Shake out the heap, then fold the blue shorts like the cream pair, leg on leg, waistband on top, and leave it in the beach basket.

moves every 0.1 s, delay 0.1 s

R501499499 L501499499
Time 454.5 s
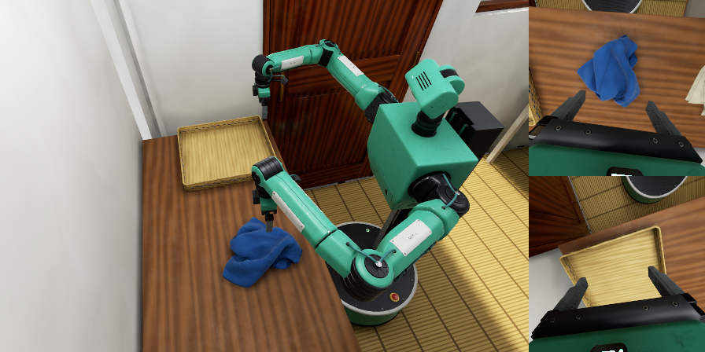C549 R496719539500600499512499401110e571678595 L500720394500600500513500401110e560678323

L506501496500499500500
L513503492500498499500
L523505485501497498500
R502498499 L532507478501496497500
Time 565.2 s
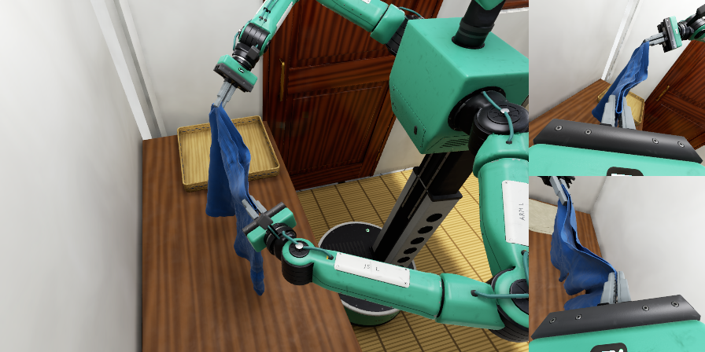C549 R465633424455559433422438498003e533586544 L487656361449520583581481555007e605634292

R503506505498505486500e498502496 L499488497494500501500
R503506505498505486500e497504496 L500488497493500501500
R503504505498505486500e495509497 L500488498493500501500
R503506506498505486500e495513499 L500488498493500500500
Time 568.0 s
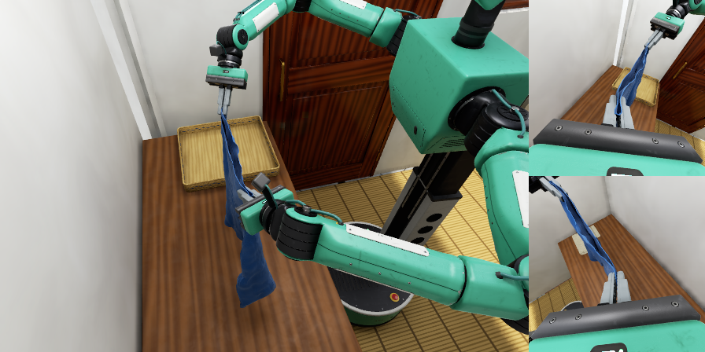C549 R467642429487571430402500518003e529598544 L485641356449542575583500556004e604621291

hold
hold
hold
hold
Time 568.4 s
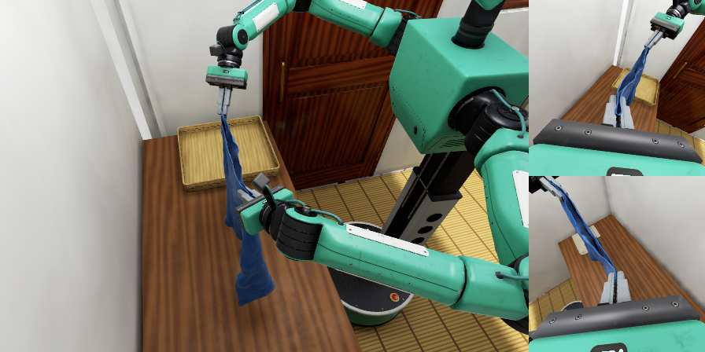C549 R467642429487571430402500518003e529598544 L485641356449542575583500556004e604621291

hold
hold
hold
hold
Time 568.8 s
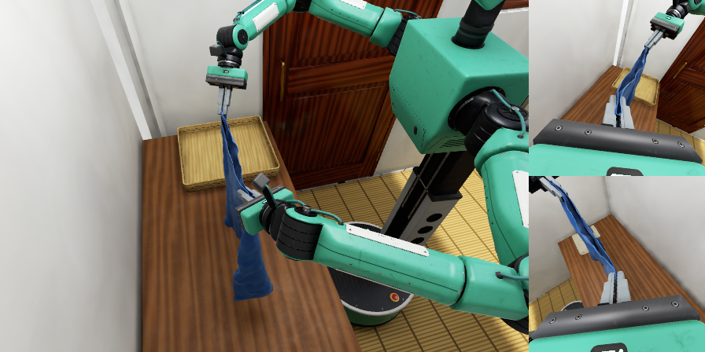C549 R467642428487571430402500518003e529598544 L485641356449542575583500556004e604621291

hold
hold
hold
hold
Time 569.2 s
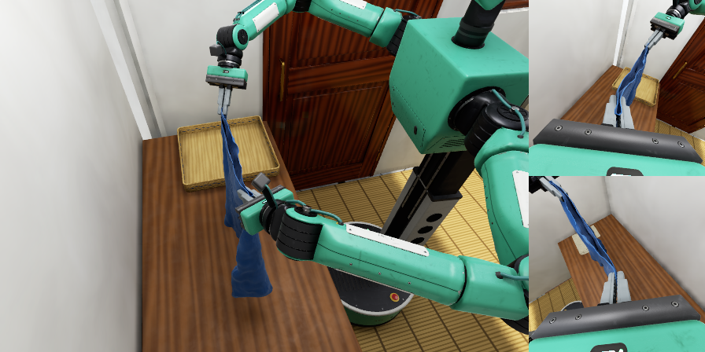C549 R467642428487571430402500518003e529598544 L485641356449542575583500556004e604621291

hold
hold
hold
hold
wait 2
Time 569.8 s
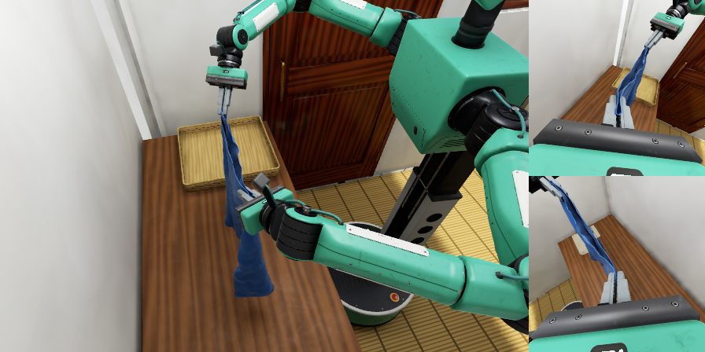C549 R467642429487571430402500518003e529598544 L485641356449542575583500556004e604621291

hold
hold
hold
hold
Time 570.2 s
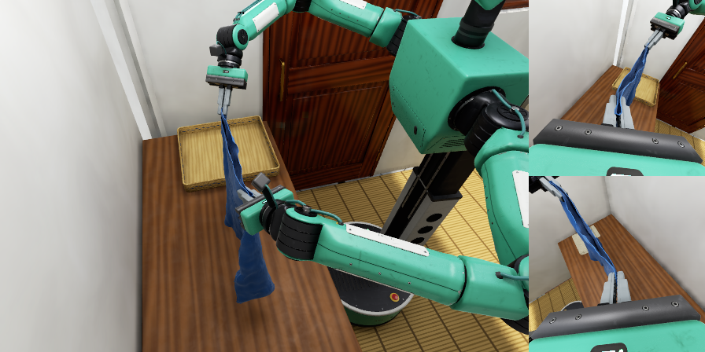C549 R467642429487571430402500518003e529598544 L485641356449542575583500556004e604621291

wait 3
R500497502 L500496501e495497501
R490489500 L490488498
R486486499 L486485497
R516512507e503502508 L517512504
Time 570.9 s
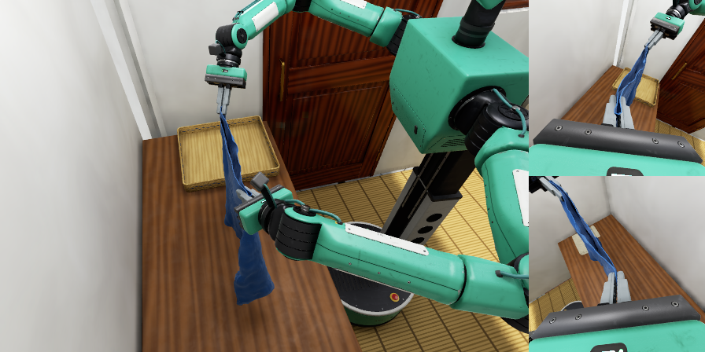C549 R464639428487571430402499518003e528597541 L483638355449542575583500556004e601619292

R546536514e511503529 L547536511
R521508509e503502509 L522508504
R470460496e490498472 L472460491e466487511
R445449490e485495455 L446448486
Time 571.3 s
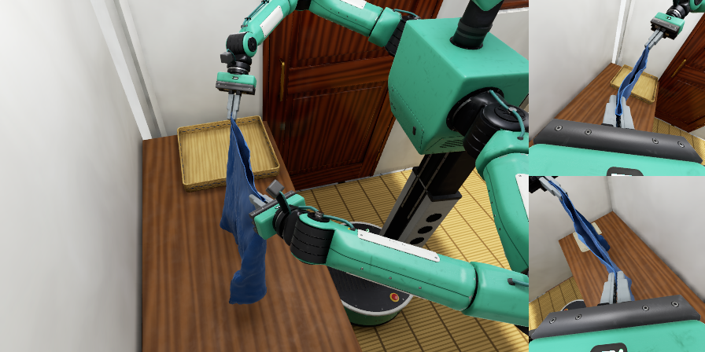C549 R471643430486570430402499518003e529597544 L490641356449541575583500556004e604620291

R484497499 L485495496
R539542512 L539542509
R560544517 L561545514
R518494507 L519495504
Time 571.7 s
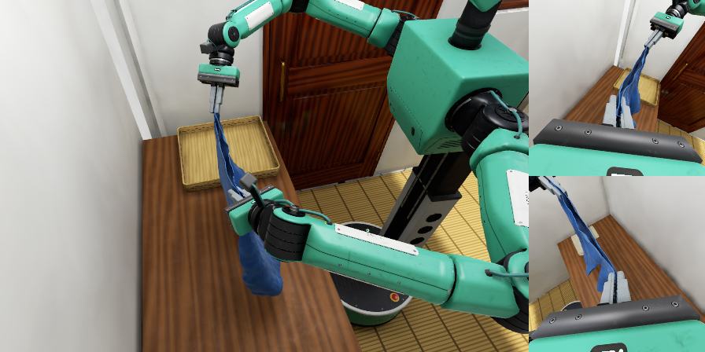C549 R468647430487571431402500519003e531598549 L487645356449542575583499556004e610622289

R461453493e486496462 L462453490e456486515
R446458489 L447458486
R491509500 L492508498
R546549514e512507537 L547549511
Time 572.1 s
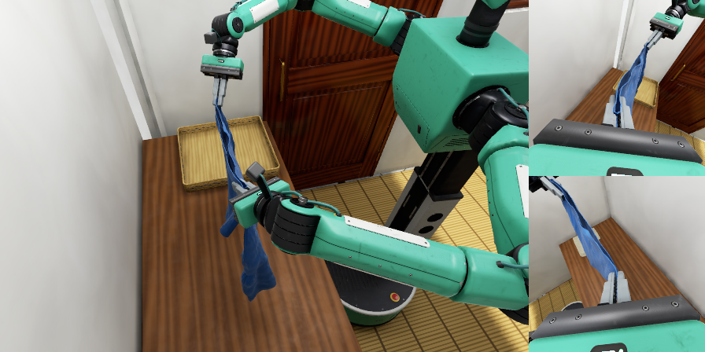C549 R460635427487571430402500518003e528597540 L479633354450542575583499556004e600618293

R555536517 L556537513
R506486505 L508487501
R469467495 L470467492
R474490496 L474489494
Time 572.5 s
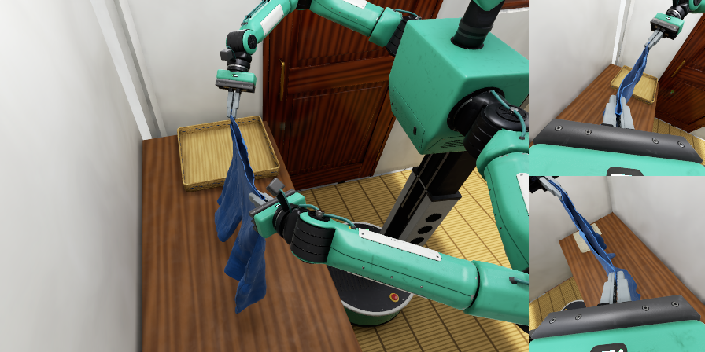C549 R470640430486570430402499518003e529598543 L489639356449541575583501556004e603620291

R496512501 L496511499
L510508502
hold
hold
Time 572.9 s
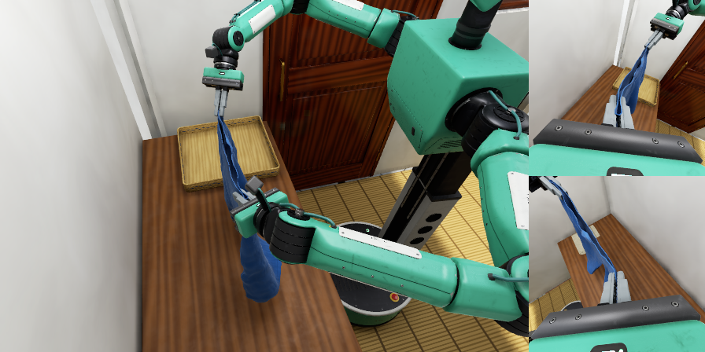C549 R465643429487571430402500518003e529598544 L483642355450542575583499556004e604621291

hold
hold
R498502502
hold
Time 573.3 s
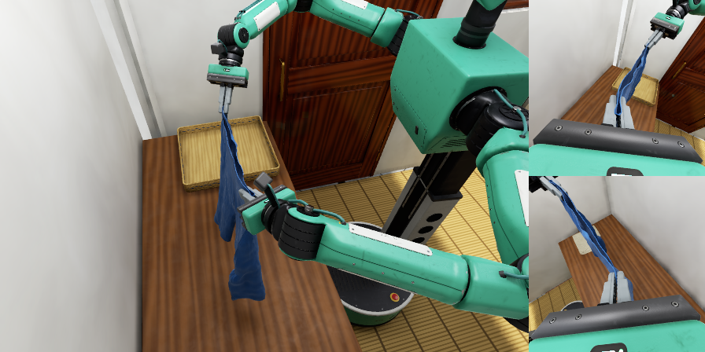C549 R467642429487570430402500518003e529598544 L486640355449542575583500556004e604621291

hold
L506497501
hold
hold
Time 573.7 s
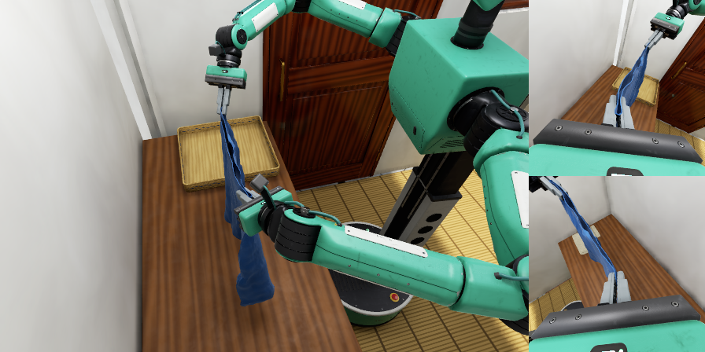C549 R467642429487570430402500518003e529598544 L485640355449542575583500556004e604621291

hold
hold
hold
hold
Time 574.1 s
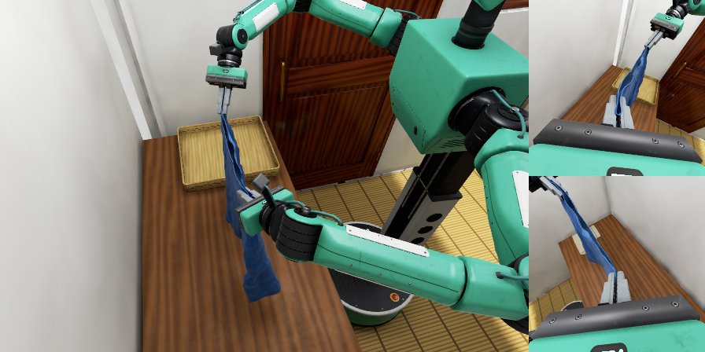C549 R467642429487571430402500518003e529598544 L485641355449542575583500556004e604621291

hold
hold
hold
hold
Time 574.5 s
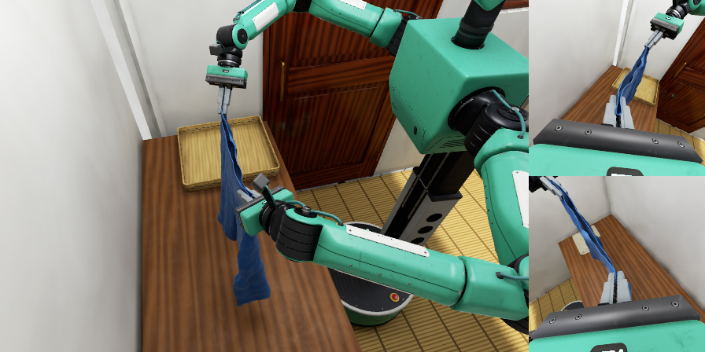C549 R467642429487571430402500518003e529598544 L485640355449542575583500556004e604621291

hold
hold
hold
hold
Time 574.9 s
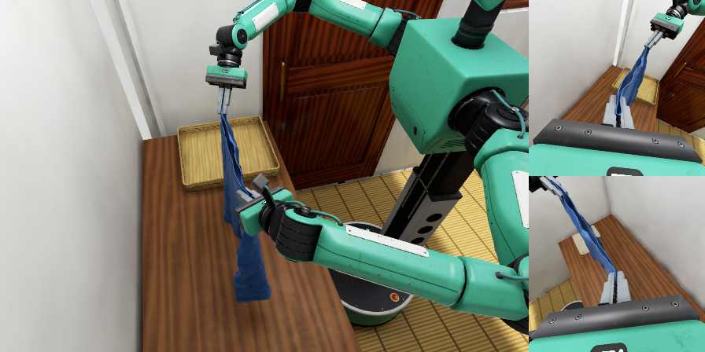C549 R467642429487571430402500518003e529598544 L485641355449542575583500556004e604621291

hold
hold
hold
hold
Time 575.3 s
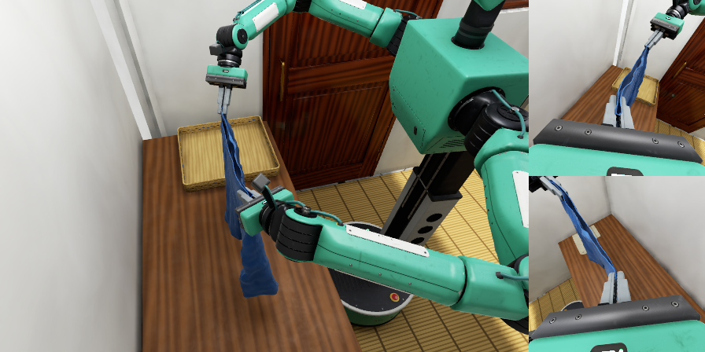C549 R467642429487571430402500518003e529598544 L485641355449542575583500556004e604621291

hold
hold
hold
hold
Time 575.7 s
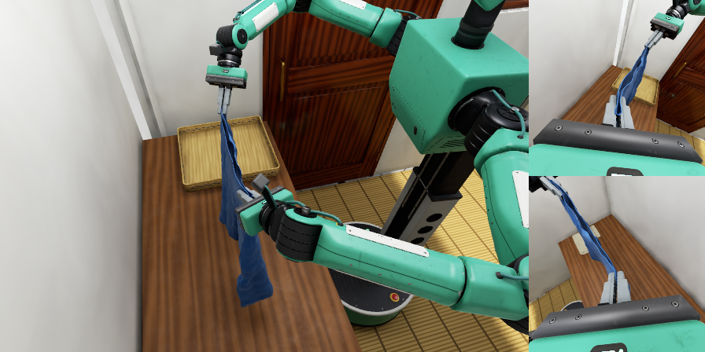C549 R467642429487571430402500518003e529598544 L485641355449542575583500556004e604621291

hold
hold
hold
hold
